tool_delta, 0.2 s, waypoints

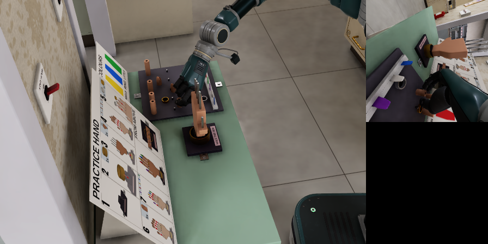R -60 873 1023, -62 79 2, -3 0 -100, 22, tips 15 28 124, 23 65 125, 6 66 125, -10 40 66, -22 40 60. Base. Camera 905, -4 69 72, 100 6 0

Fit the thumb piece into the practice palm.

R505500507500500500501t500500500i500500500m500500500r500500500l500500500 B500500500
